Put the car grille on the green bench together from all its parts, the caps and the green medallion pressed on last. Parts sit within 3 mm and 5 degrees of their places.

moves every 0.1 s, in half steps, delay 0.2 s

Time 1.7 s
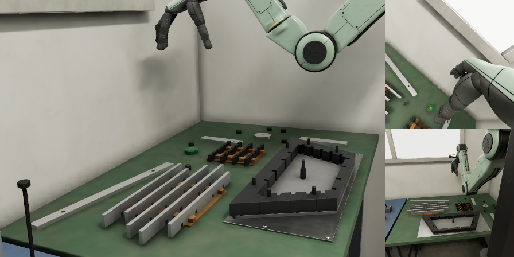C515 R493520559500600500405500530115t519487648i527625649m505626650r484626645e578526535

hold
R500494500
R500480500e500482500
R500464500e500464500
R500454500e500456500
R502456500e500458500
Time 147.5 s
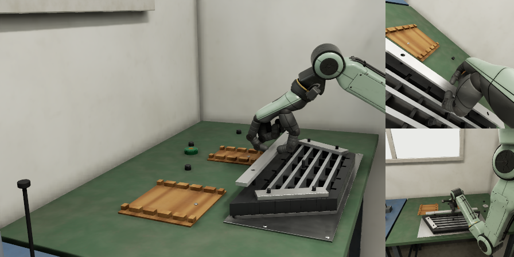C515 R548587516501600500410500543010t523535629i524575630m508554576r487552568e655565504

R500508500
R498506500
R500506500
R500504500
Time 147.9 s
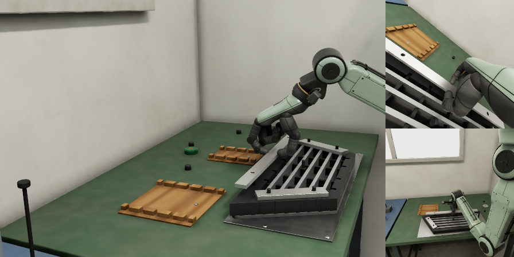C515 R548589516499600500410499544010t523535629i524575630m508554576r487552568e657566504

R500504500
R502506500
R502508500
hold
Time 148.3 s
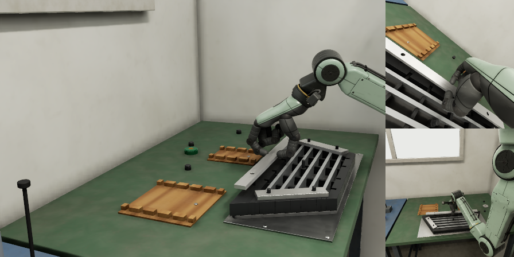C515 R548590516499600500410499544010t523535629i524575630m508554576r487552568e657565504

R500510500
R500514500
R502518500498500500500
R502522500
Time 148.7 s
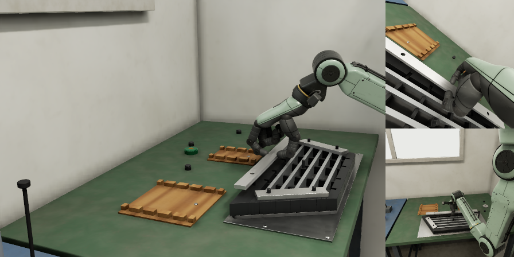C515 R548590516499600500410499544010t523535628i524575630m508554576r487552568e657566504

R502526500
R502526500
hold
Rt500506499i501493500
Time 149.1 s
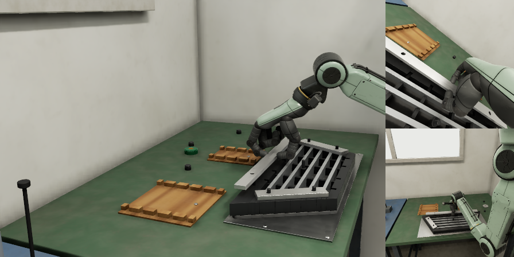C515 R548592516497600499410498544009t523536627i524575628m508554576r487552568e658566504

hold
hold
R500518500
R500514500
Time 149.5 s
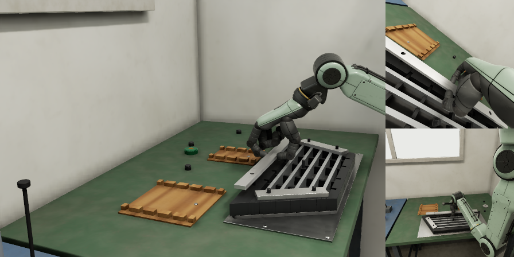C515 R548592516497600499410498544009t523536627i524575629m508554576r487552568e658566504

R500510500
R500506500
R500504500
R500502500
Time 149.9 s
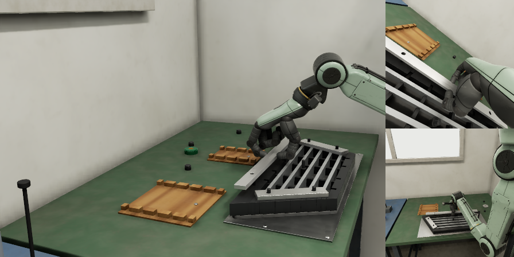C515 R548592516498600499410498544009t523537627i524576630m508554576r487552568e658566504

hold
hold
hold
hold
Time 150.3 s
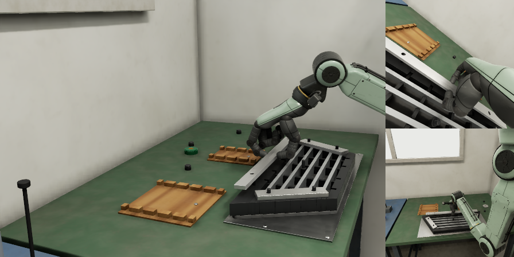C515 R548591516498600499410499544009t523536628i524576631m508554576r487552568e658566504

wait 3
R502498500502498502500
R502490500504498504500
R502486500504498504500
R502486500504496504500
R500498500
R500510500500500502500
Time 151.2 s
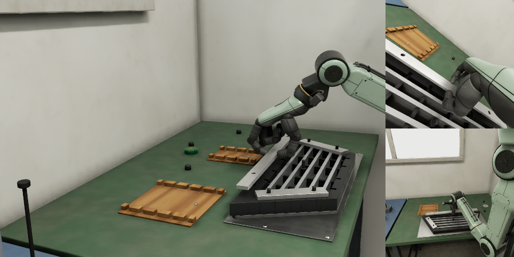C515 R548589516496600501410496543009t522536628i524576631m508554576r487552568e659566504

R500512500
R500508500
R500506500
R500506500
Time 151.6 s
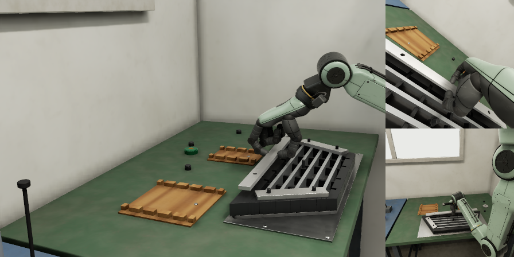C515 R548590516495600502409494542009t522536628i524576631m508554576r487552568e661566504

R500506500
R500508500
hold
R502510500
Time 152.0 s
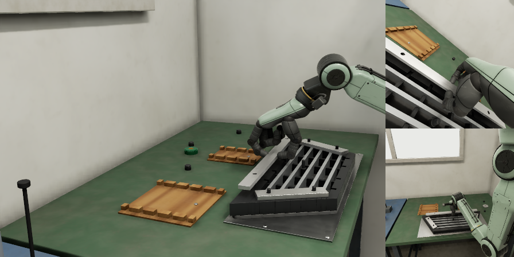C515 R548591516494600502409494542009t522536628i524576631m508554576r487552568e661566504

R500512500
R500514500
R500516500498500500500
R502522500
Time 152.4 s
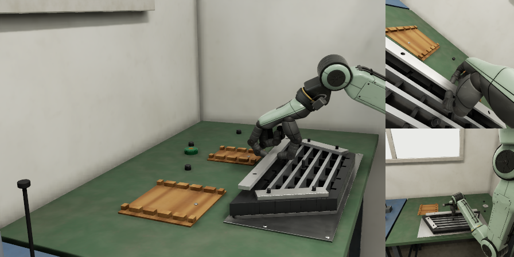C515 R548591516494600502409494542009t522536627i524576630m508554576r487552568e661566504

R502524500
R500526500
R500526500
hold
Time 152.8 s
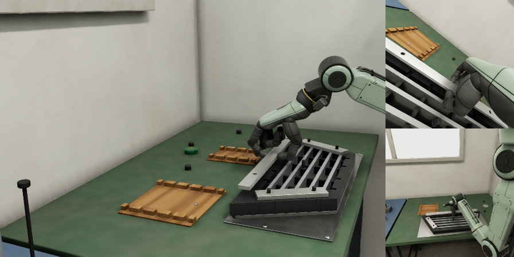C515 R548592516492600501409493542008t522537626i524576630m508554576r487552568e662566504

hold
hold
Rt500504499i501494498
R500502500t500501499i500498499
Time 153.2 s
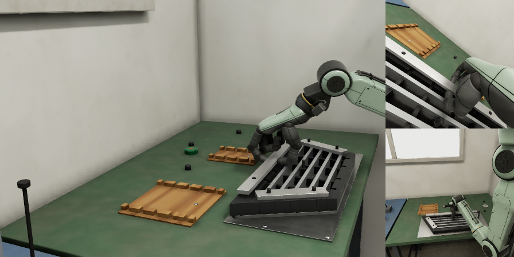C515 R548595516494600501409494542009t522536628i524576631m508554576r487552568e663566504

Rt500499500i500500499
Ri500501500
R500500500t500498500
Ri500501500
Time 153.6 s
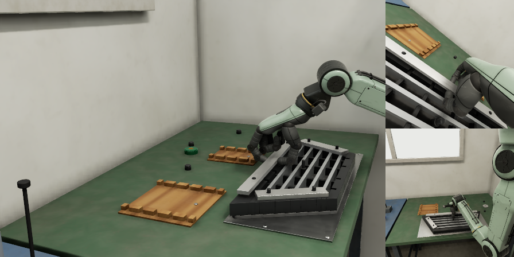C515 R548595516494600501409494542010t522536627i523577631m508554576r487552568e663566504

R500494500t500496501i500502500
R500486502t500493501i499506499m500499504r500499503
R500478516500502500500t500494501m500499508r500499506
R502476534500504498500t500499501i500502500m500498509r500499506
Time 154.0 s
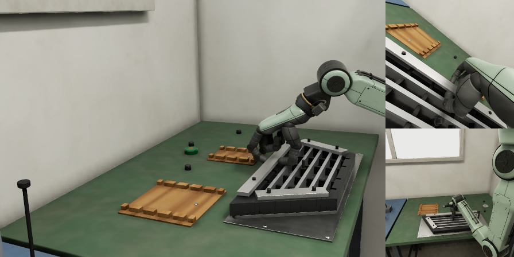C515 R548595516494600501409494542013t522534628i523579631m508554576r487552568e662566504

R504480562500506498500t500499500i500502500m500500507r500499507
R506486588500510498500t499496500i499505500m500500506r500498505
R507492610500514498500t499491504i498509503r500498505
R509498622500514498500t495489510i497510508
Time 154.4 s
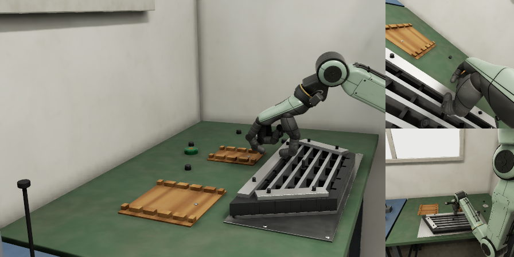C515 R548590523495600501410495544019t522529629i523583631m508552585r487550574e660566504

R511500626500516498500t496493508i498507508
R509500626502516498500i499504506
R509500626502516496500t500498502
R509500626502516496500
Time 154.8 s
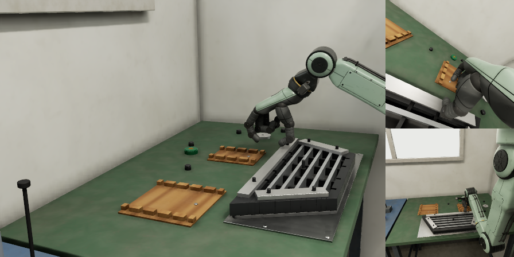C515 R551589549496600500416497554036t519518637i520594638m508552589r487548579e655565508

R509500626502516498500
R509502626502516498500t501500500
R509510624502514498500m500500501
R507518620500514498500
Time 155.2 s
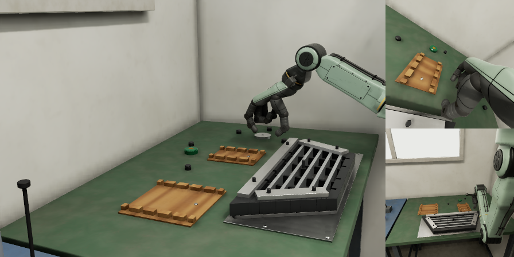C515 R553589577498600500422499563038t519516639i520596640m508552589r487548579e646563516

R507528608502514498500
R506532592502512498500
R504528564502508500500
R500518540502506500500
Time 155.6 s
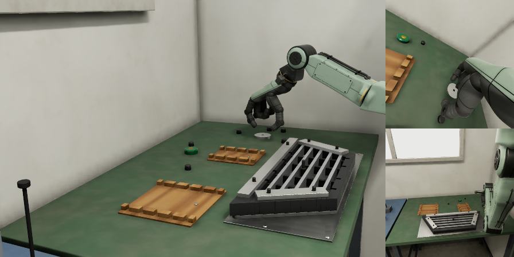C515 R555593603500600499429500571038t520517638i520596640m508552590r487548579e639560528

R500510518
hold
hold
hold
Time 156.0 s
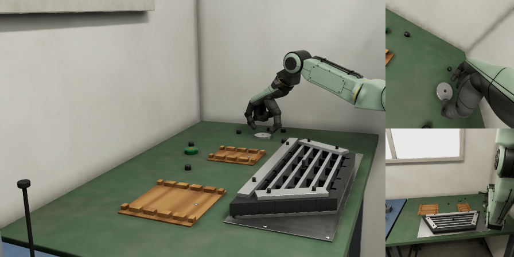C515 R556597614501600499433501574038t519517638i520596640m508552590r487548579e637558533

hold
R500512498
R500522496
R500524496
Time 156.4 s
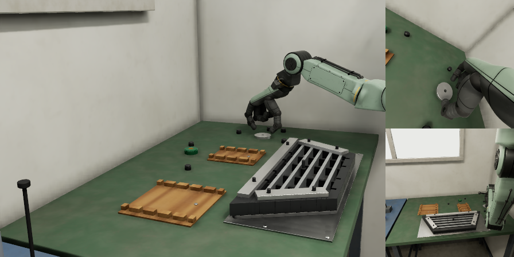C515 R556597613500600500433500574038t519517638i520596640m508552590r487548579e637558533

R500520498502500502500
R500516500
R500510500t501502497i500498497
R500516500t502505492i501495492
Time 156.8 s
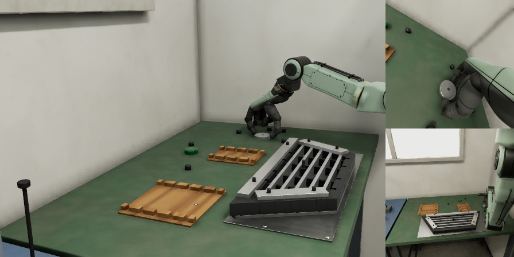C515 R556602613500600500433500574038t519517638i520595640m508552590r487548579e638558532

R500518500t502505492
Rt502505494i501496494
Rt500500502i500499501
R500502498t499503503i500496502m500500497r500500498
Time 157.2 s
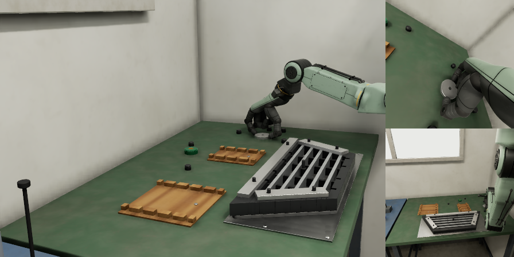C515 R556604613500600501433500574032t521521632i521592633m508552590r487548579e638558532

Rt499506502i501492501m500499496r500500496
Rt500508500i501491499
Rt500508498i501491497m500500496r500500496
Rt501508498m500500496r500500497
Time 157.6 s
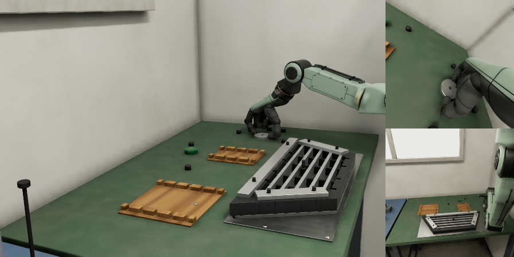C515 R556603613500600501433499574030t521522633i521591634m508552588r487548578e638558531

R500500500m500500496r500500497
R500490498m500500496r500501497
R502472486
R504454470m500500496r500501497
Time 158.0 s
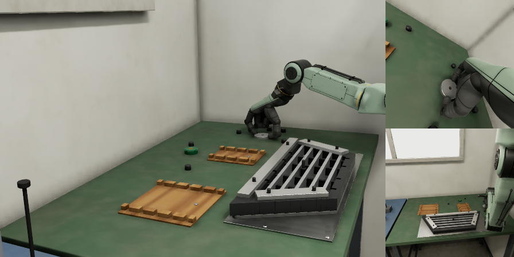C515 R556604613500600501433500574029t521522632i521590633m508552583r487548573e638558531

R506442446500502500500
R508436424m500501497r500501497
R510446402498504498500
R509460390498504498500
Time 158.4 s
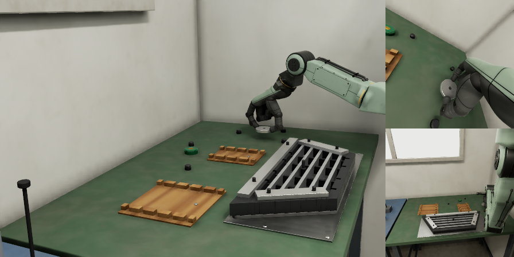C515 R556596608500600501433499574029t521522632i521590633m508552579r487550570e640560528

R509478382498504500500m500502499r499502499
R511490376498504500500
R513498372498504498500
R511500372498504498500
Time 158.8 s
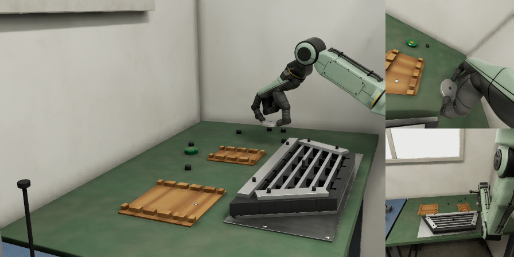C515 R558586583499600501436499577030t521522632i521590633m508553577r487551568e646563517

R511502376498504500500
R511502378498504500500
R511502380498504498500
R511502382498504498500
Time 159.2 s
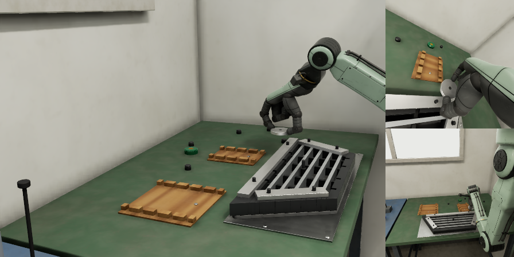C515 R561585555499600501438499579031t521522632i521590633m508554576r486552567e656565507

R509502384
R509502388498502500500
R509502396496504500500
R510506406
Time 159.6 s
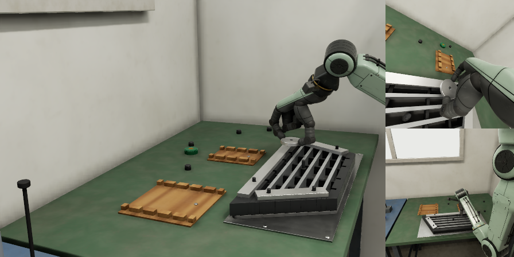C515 R564585530500600502441499581031t521522632i521590633m508554576r486552567e663566504

R506508428498502498500
R502508456
R500506478
hold
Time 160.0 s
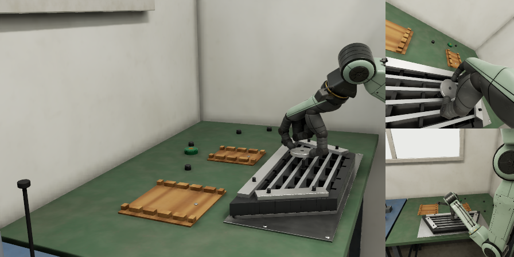C515 R566586510500600501443499582031t521522632i521590633m508554576r486552567e663566504

R500500498498500500500
hold
hold
hold
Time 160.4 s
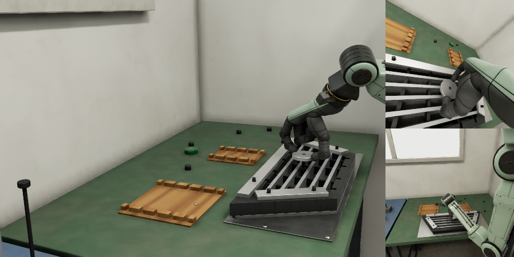C515 R566587507500600501443499582031t521522632i521590633m508554576r486552567e662566503

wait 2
R500504502
R500508502
R500508500
R498506500
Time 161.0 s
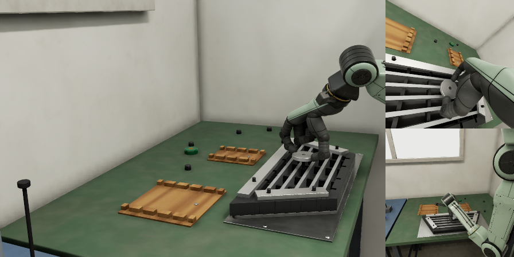C515 R565588507500600500443500582031t521522632i521590633m508554576r486552567e662566503

R500506500
hold
R502502500
R502504502
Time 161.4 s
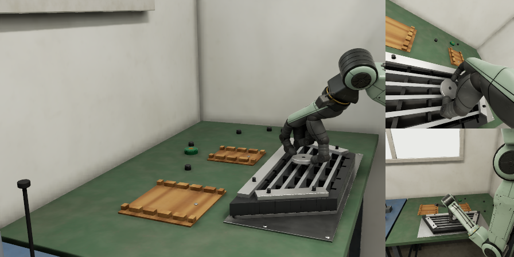C515 R565589507500600500443500582031t521522632i521590633m508554576r486552567e663566504

R500504502
R498504500
R498506500
R500508500
